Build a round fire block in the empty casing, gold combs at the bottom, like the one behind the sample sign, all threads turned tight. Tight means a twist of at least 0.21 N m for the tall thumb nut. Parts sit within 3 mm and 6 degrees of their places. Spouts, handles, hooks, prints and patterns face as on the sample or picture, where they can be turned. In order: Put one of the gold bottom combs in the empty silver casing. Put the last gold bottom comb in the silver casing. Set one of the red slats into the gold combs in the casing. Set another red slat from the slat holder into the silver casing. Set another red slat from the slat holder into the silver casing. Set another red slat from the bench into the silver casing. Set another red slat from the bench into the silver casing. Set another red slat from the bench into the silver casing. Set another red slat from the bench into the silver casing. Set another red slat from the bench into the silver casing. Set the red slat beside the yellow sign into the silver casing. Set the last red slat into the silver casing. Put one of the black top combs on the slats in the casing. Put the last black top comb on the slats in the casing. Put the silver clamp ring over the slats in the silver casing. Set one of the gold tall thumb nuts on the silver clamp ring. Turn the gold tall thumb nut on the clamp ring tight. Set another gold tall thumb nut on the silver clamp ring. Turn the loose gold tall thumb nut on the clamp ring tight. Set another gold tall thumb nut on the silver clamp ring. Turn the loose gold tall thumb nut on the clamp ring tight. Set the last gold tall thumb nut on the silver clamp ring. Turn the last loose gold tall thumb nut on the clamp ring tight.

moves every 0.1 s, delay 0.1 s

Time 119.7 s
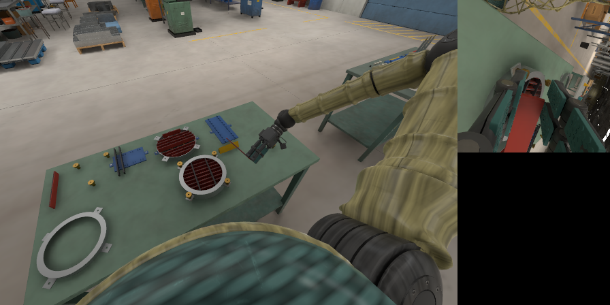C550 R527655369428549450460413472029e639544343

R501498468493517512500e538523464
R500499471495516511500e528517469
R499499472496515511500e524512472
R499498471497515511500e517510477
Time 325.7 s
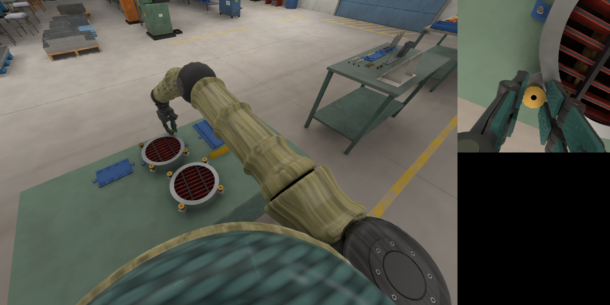C550 R408677444500600500429500429024e476563363

R500502499500529500500
R500502499500541500500
R500502499500549500500
R500502499500553499500
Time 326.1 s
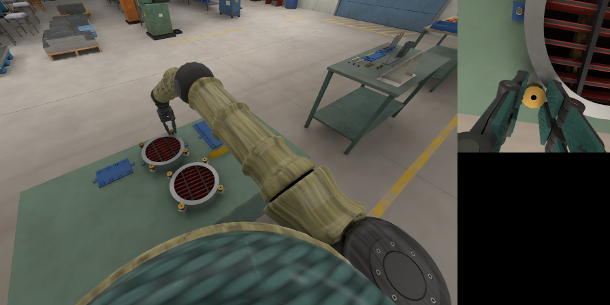C550 R408677444499600500408500460024e474562362

R500502499500555499500
R500502499500554499500
R500502499500554499500
R500502499500555499500
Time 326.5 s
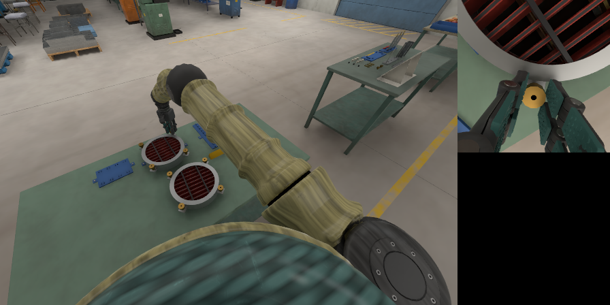C550 R408677444500600500408500539024e470562358

R500502499500555499500
R500502499500554499500
R500502499500554499500
R500502500500554499500
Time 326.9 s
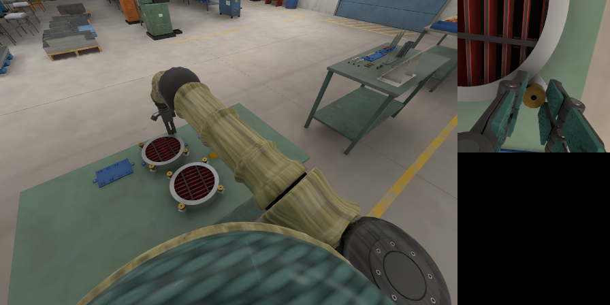C550 R408677444500600500475500597024e464563354

R500502499500553499500
R500502499500546499500
R500502500500534500510
R500502500500519500500
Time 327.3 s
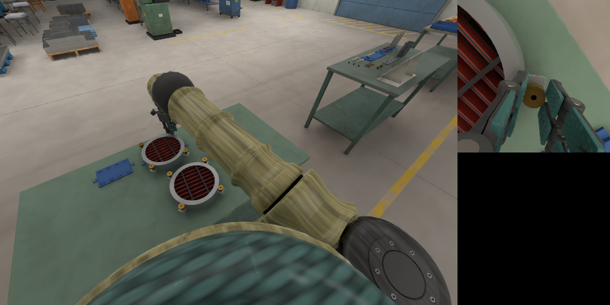C550 R408677444500600500545500589024e461565352

R500502499500507499500
R500500499
R500499499500498500500
R500499500500487500500
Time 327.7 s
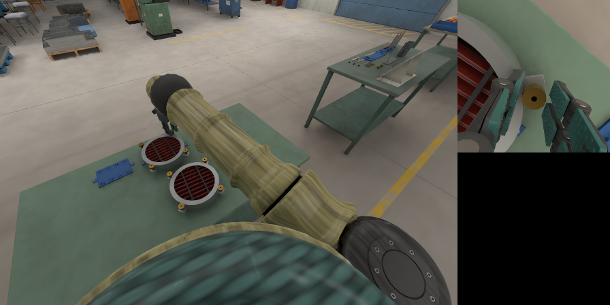C550 R408678444501600500555500584035e461565351

R501500500500473500500
R501500500500460500500
R500499500500451501500
R500499500500448501500
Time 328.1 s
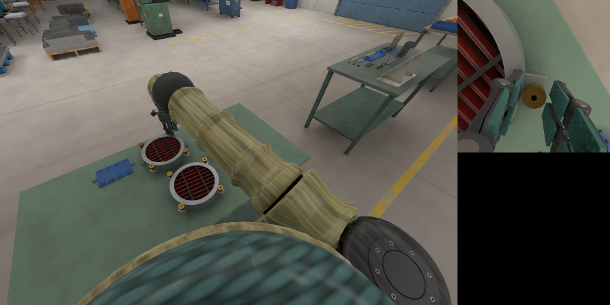C550 R408678444501600500510500600035e463564353

R500499500500448500500
R499500500500448500500
R500500500500447500500
R500500500499446500500
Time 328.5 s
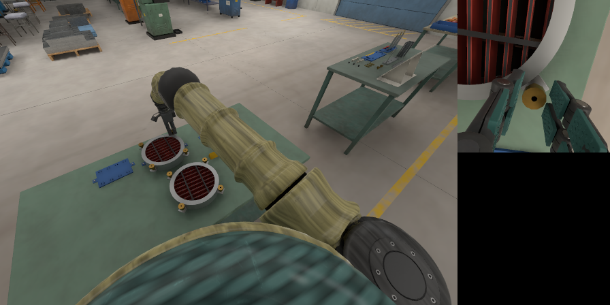C550 R408678444500600501435499576035e468562356

R500499500499447500500
R501500500500448500500
R500500499500447501500
R500500499500447500500
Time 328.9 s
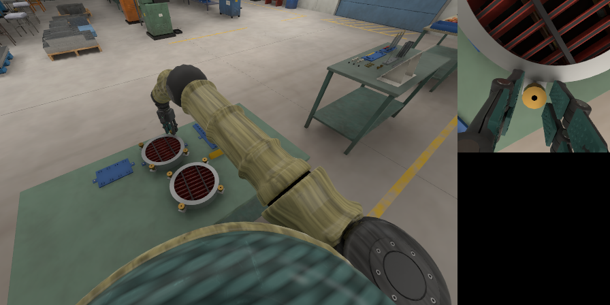C550 R408678444500600501401500515035e471562359

R500499500500447500500
R499500500499448500500
R500500500499448500500
R500500499500447500500
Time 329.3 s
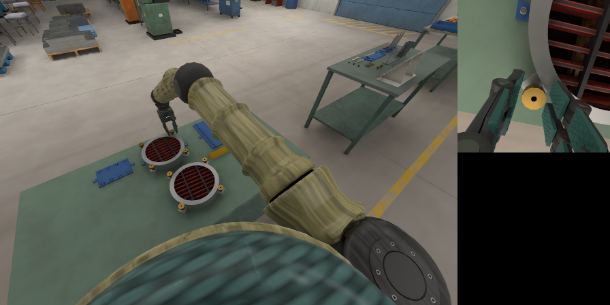C550 R408678444500600500427500432035e476563363

R500499500500447501500
R500499500499447501500
R500500500500447500500
R500500500500447500500
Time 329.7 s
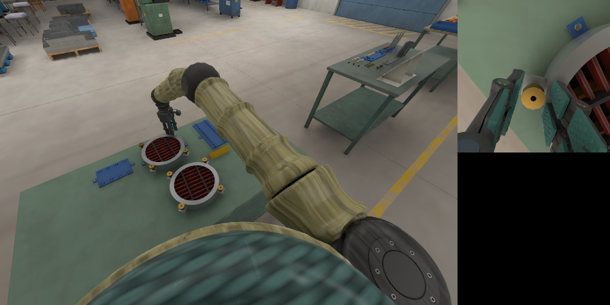C550 R408678444500600500499500400035e481564366

R500500499500447500500
R500500499500447500500
R500500499499447500500
R500500500499447500500e511509507
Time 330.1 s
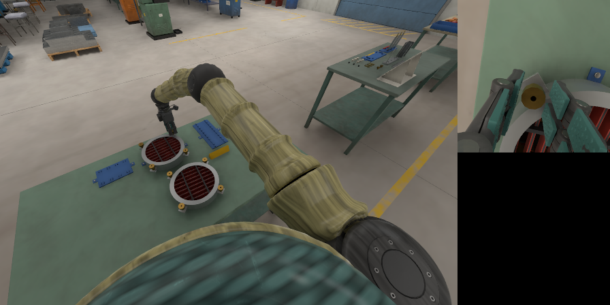C550 R408678444500600500572500431035e484566368

R500500501500447501500
R500500500500447501500
R500500499500448500500
R500500499500456500500
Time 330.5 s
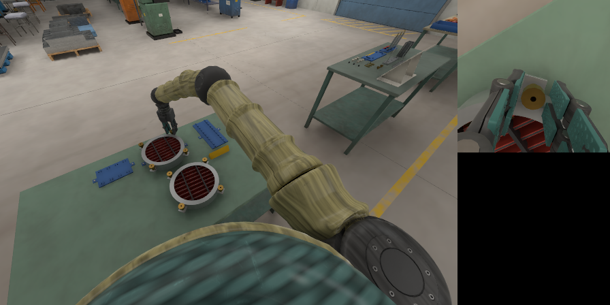C550 R408678444500600500600500494035e487568370

R500500500499467500500
R500500500500482500500
R500500500500494500500
hold
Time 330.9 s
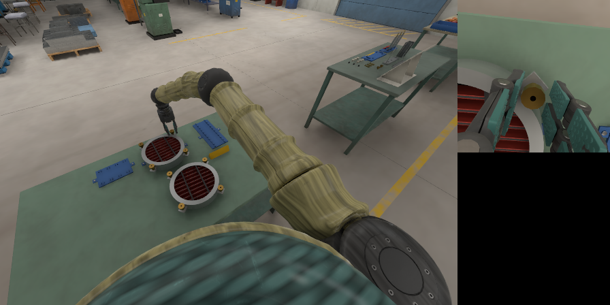C550 R408678444501600500590499544035e489570371

R499499499500500500487
hold
hold
hold
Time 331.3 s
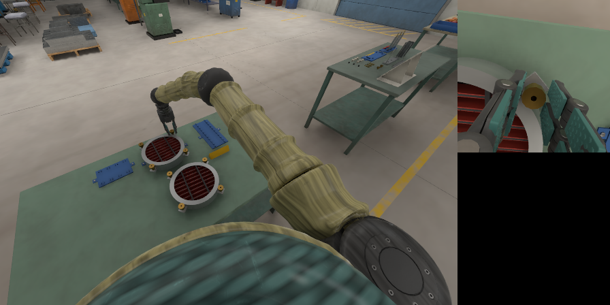C550 R408678444501600500590499544025e489570371

hold
R500500500500500500496
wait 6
R500500500500514500500
R500500500500529500500
R500500500500541500500
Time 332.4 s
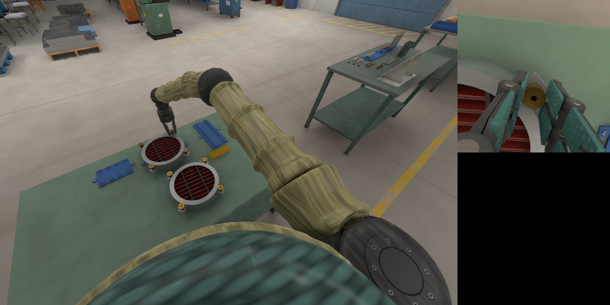C550 R408678444501600499595500531025e488569371

R500500500501550500500
R500500500501553500500
R500500500500555500500
R500500500500554499500
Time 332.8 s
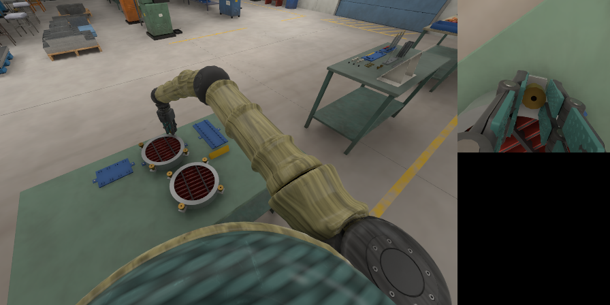C550 R408678444500600499590500457025e485567369

R500500500501554499500e492496496
R500500500501554499500
R500500500500554500500
R500500500500555500500
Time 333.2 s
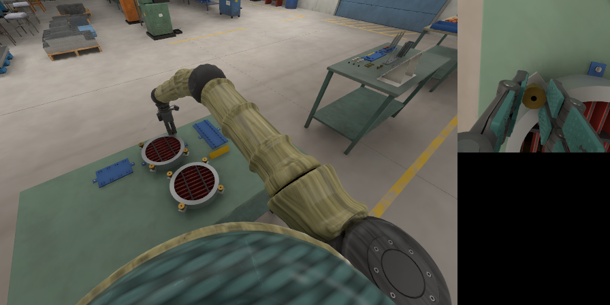C550 R408678444500600500540500408025e483565367

R500500500500554499500
R500500500500554499500
R500500500501554499500
R500500500501554499500
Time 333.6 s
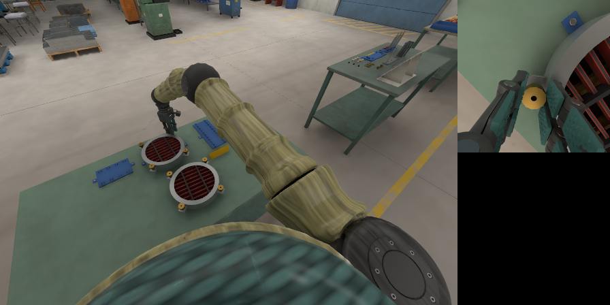C550 R408678444499600499459499409025e479564365

R500500500500554499500
R500500500500555499500
R500500500501554499500
R500500500501554499500
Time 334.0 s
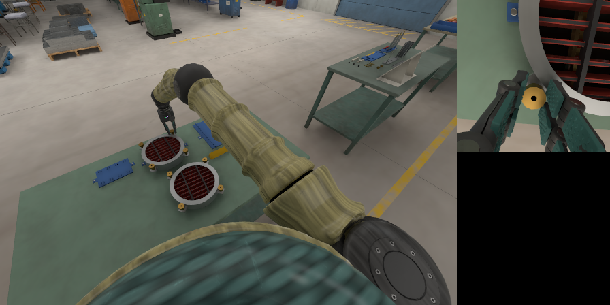C550 R408678444500600500402500478025e472562360

R500500500500554499500
R500500500500554500500
R500500500500554500500
R500500500500554499500
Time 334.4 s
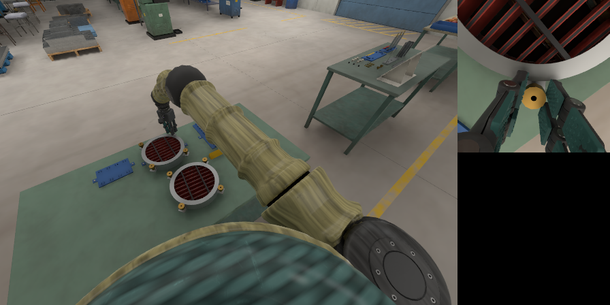C550 R408678444500600500412500548025e469562358

R500500500501554499500
R499500500501554499500
R499500500500555499500
R500500500500555500500
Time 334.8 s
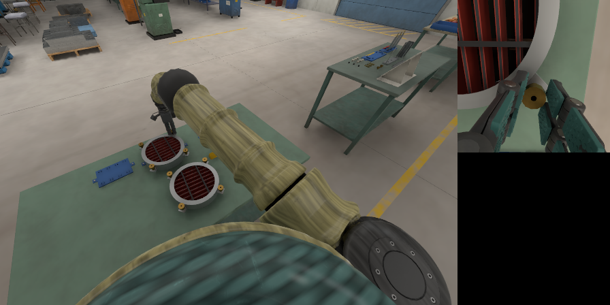C550 R408678444500600500486500599025e464564354

R500500500501553500500
R500500500501545499500
R500500500500534499510
R500500500500519500500
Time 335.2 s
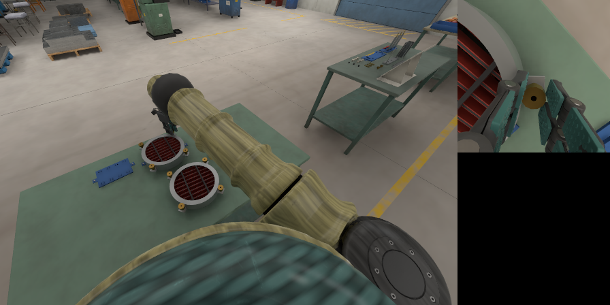C550 R408678444500600500550500586025e461565352

hold
hold
R500500500501498499500
R500500500501487500500
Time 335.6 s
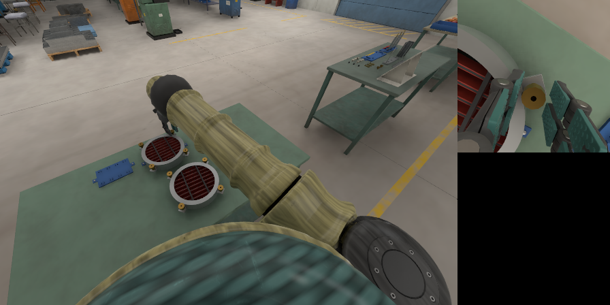C550 R408678444500600499564500577035e461566351

R500500499500473500500
R500499500500460500500
R500500500499451500500
R500500500499448500500
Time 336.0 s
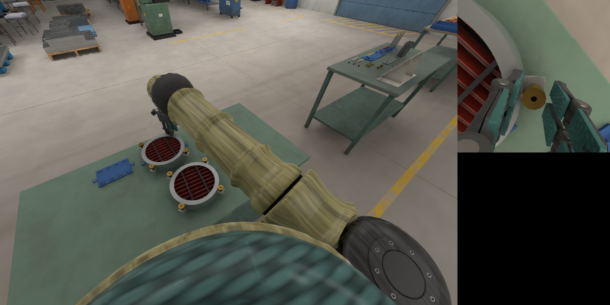C550 R408678444500600500531499595035e462565352

R500500499500447500500
R500499499500447501500
R499499499500447501500
R500499500500447500500
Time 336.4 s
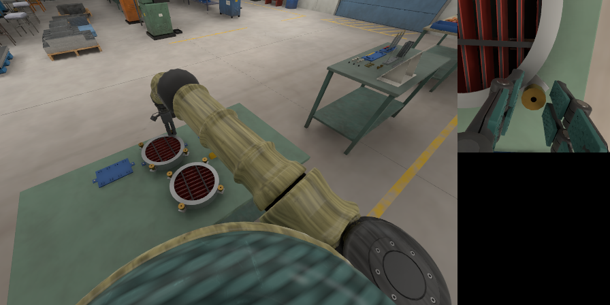C550 R408678444500600501454500589035e466563355

R500500500500447500500
R500500500499447500500
R500499500499447500500
R500500500500448500500
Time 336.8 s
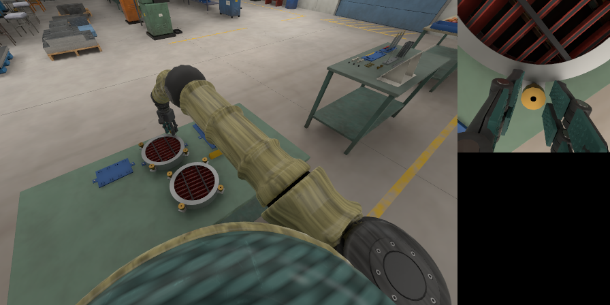C550 R408678444500600500401500517035e471563359

R501500500500448500500
R500500499500447500500
R500500500499447501500
R500499500499447500500
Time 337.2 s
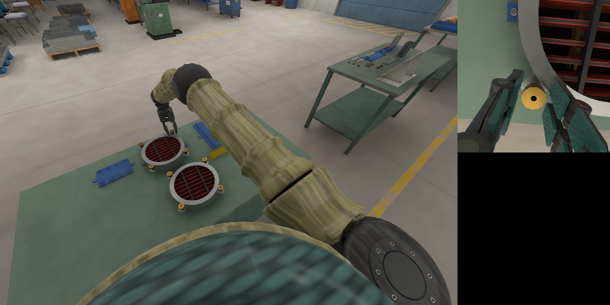C550 R408678444500600501414500450035e474563362

R500499500500447500500e513503509
R500500500500448501500
R500500499500447501500
R500500500500447500500
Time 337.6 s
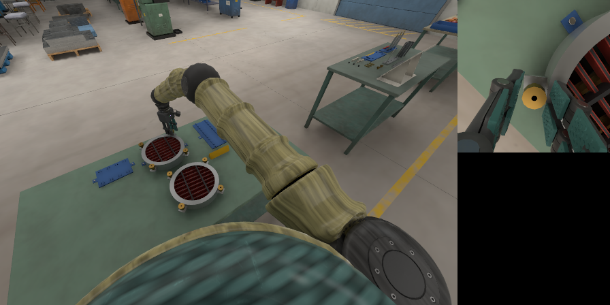C550 R408678444500600500477500403035e480564365

R499500499500448500500
R500500499500447500500
R501500500500447500500
R500500500499448500500
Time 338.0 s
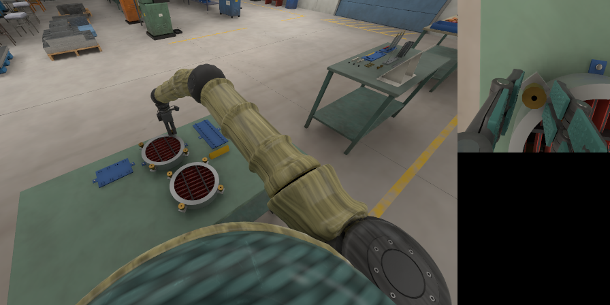C550 R408678444500600500563500422035e484566368

R500500500499448500500
R500500500500447500500
R500500500500449501500
R500499499500456501500
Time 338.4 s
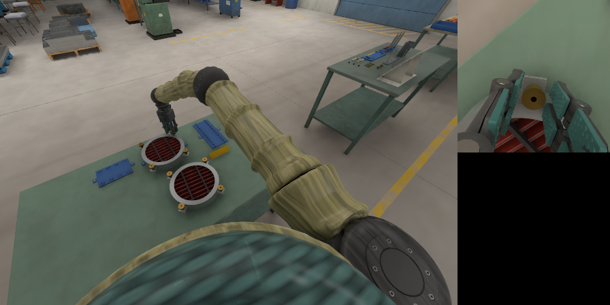C550 R408678444500600500600499491035e487569370

R500499500500466500500
R500500500500481500500
hold
hold
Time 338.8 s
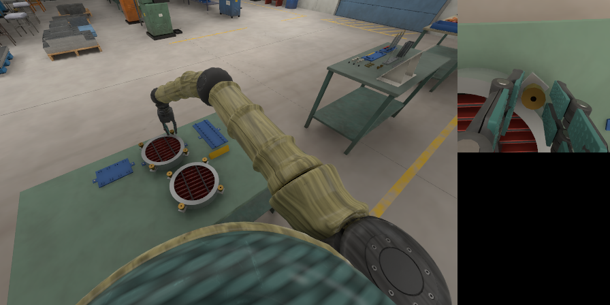C550 R408678444500600500595500531035e489569371

R500499500500500500487
hold
hold
hold
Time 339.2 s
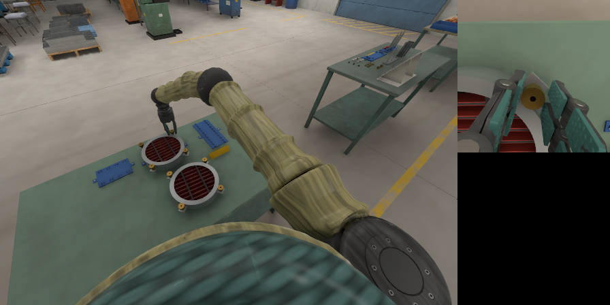C550 R408678444500600500595500532025e489569371

hold
R500500500500501500496
hold
hold
R500500500500513500500
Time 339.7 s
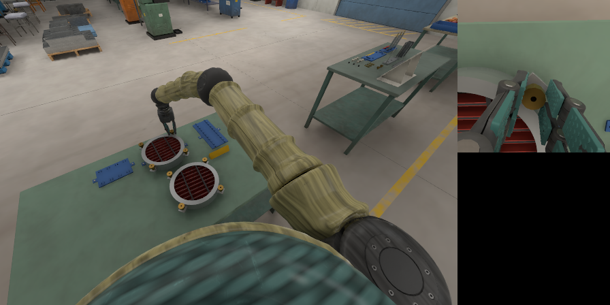C550 R408678444500600500595500531025e489569371

R500500500500528500500
R500500500500540500500
R500500500500548499500
R500500500500551499500e494497496
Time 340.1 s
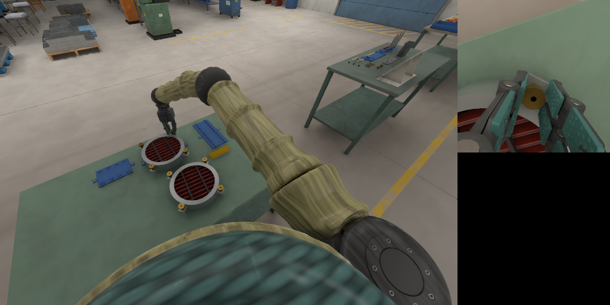C550 R408678444500600499600500494025e487568370

R500500500501552499500
R500500500501552499500
R500500500500552500500
R500500500500552500500
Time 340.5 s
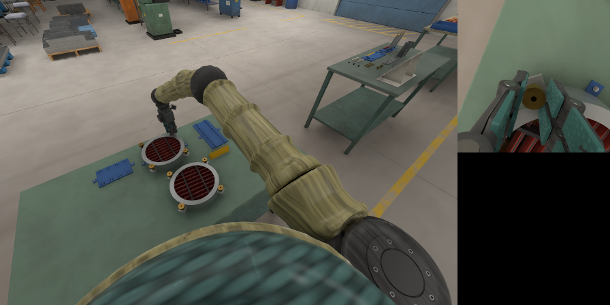C550 R408678444500600499559500419025e483566368

R500500500500552499500
R499500500500553499500
R499500500501553499500
R500500500501552499500
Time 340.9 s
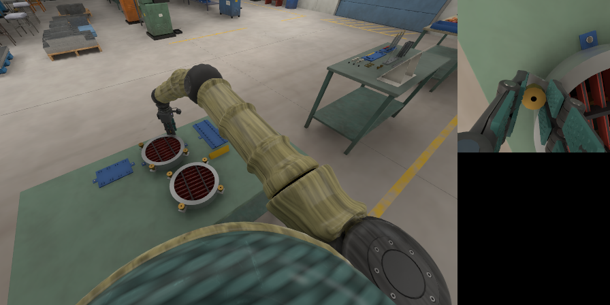C550 R408678444499600499493499400025e480565366

R500500500500552500500
R500500500500552500500
R500500500500552499500
R500500500500552499500
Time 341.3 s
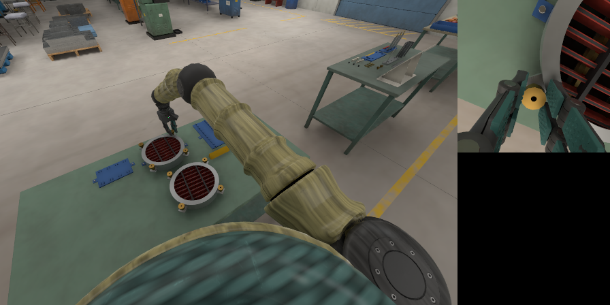C550 R408678444499600500418499443025e475563362

R499500500501552499500
R500500500501552499500
R500500500500552499500
R500500500500552499500
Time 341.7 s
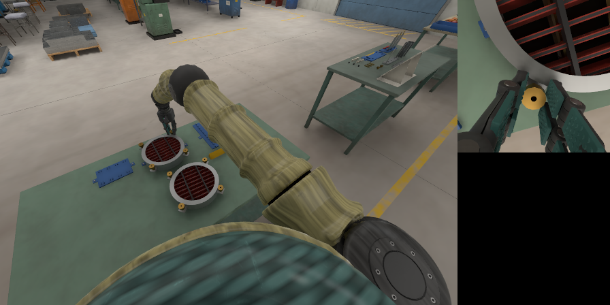C550 R408678444500600500402499519025e470563359

R500500500500552499500
R500499500501553499500
R500499500501552499500
R500499500500551500500
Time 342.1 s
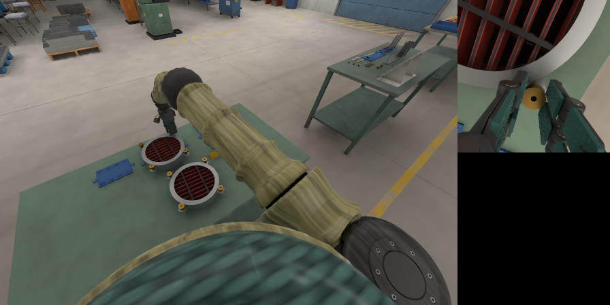C550 R408678444500600500445500584025e466564355

R500499500500552500500
R500500500501552499500
R500500500501550499500
R500499500501544500500
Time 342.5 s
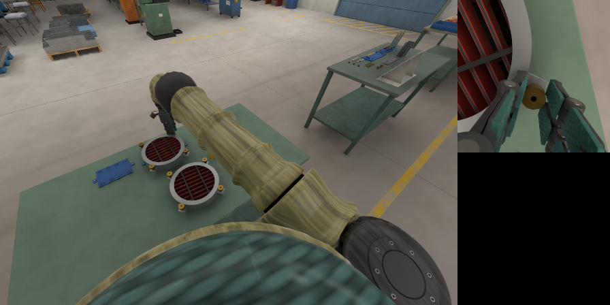C550 R408678444500600500520500598025e462565352

R500499500501534500510
R500499500500518499500
R500500500500506499500
R500501500
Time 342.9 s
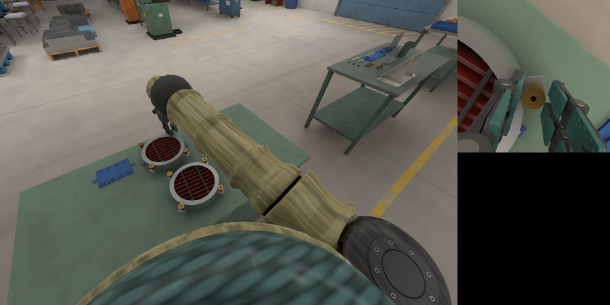C550 R408678444500600500558500582035e461566351

R500500500500497500500
R500499500500486500500
R500499500500473501500
R500500499500460501500
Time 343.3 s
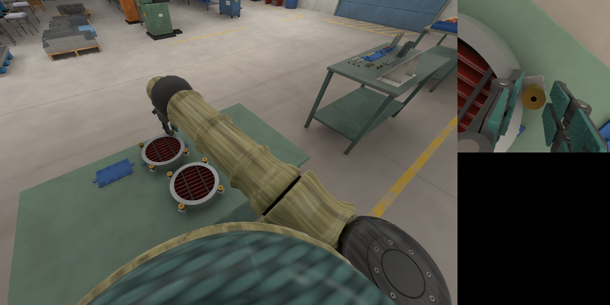C550 R408678444501600500546500589035e462566352

R500500499500450500500
R500500499500447500500e511496510
R500500500500447500500
R500499500500447500500
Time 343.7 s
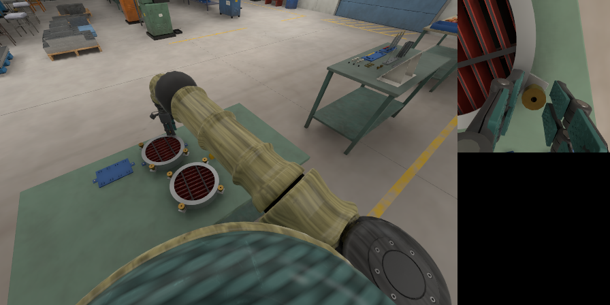C550 R408679444501600500473500596035e466564355

R500499500499446500500
R500499500499446500500
R500500500500446501500
R500500500500447501500
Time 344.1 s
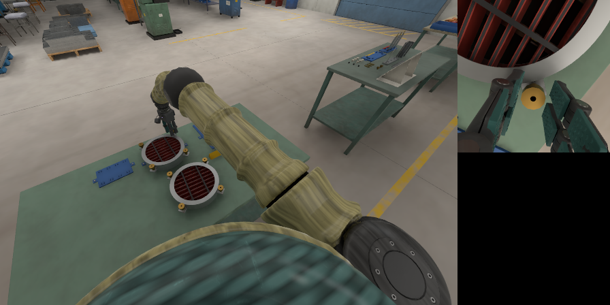C550 R408678444501600500416500555035e469563358

R500500499500447500500
R500500500500447500500
R500499500499447500500
R501500500499446500500
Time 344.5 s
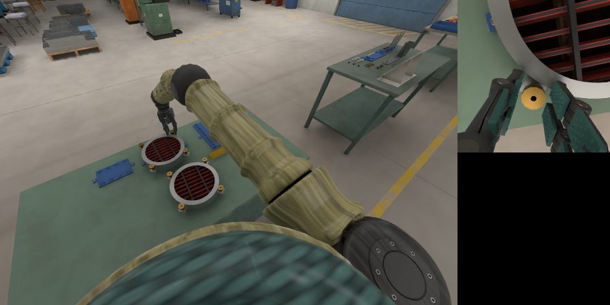C550 R408678444500600501403500477035e473563361

R500500500500446500500
R500500499500447501500
R500499499500447500500
R500500500500446500500
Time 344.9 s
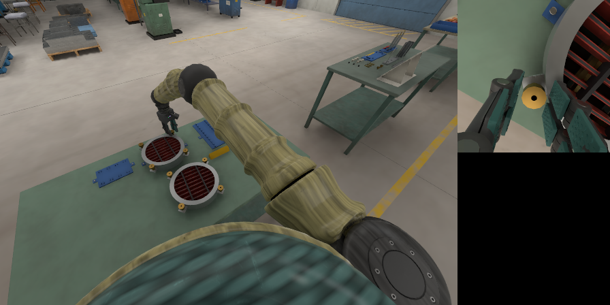C550 R408678444499600500450500413035e478564364

R500500500499447500500
R500500500499447500500
R500500499500447501500
R500500500500446501500
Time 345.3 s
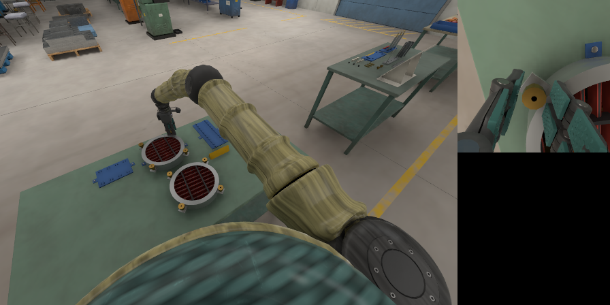C550 R408679444500600499539499408035e483566367

R500499500500447500500
R500500499500446500500
R500500500500447500500
R500500500500447500500
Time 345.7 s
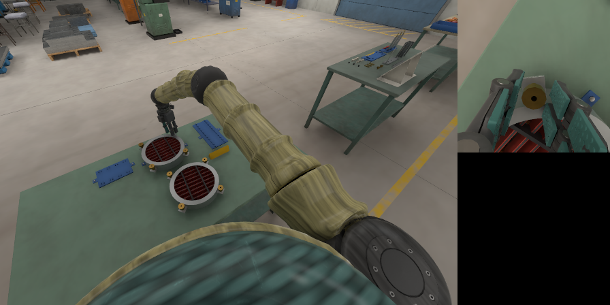C550 R408678444500600500594500465035e486568369

R500500499499448500500
R500500500499456500500e510507504
R500500500500466501500
R500499500500481501500
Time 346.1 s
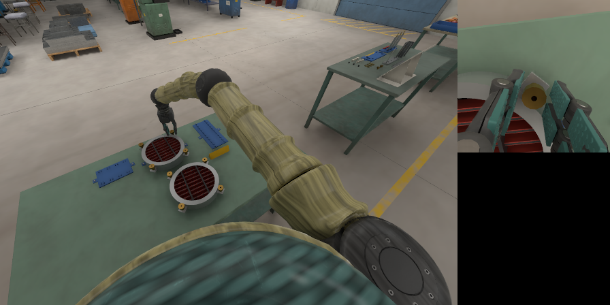C550 R408679444501600500594500535035e489571371

R500499499500494500500
hold
R499500500500500500487
hold
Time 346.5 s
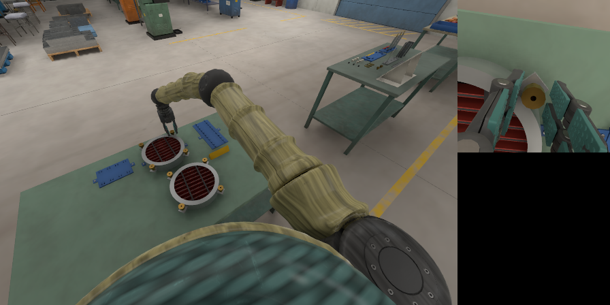C550 R408679444500600500589500545035e490571372

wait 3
R500500500500500500496
hold
hold
R500500500500514500500
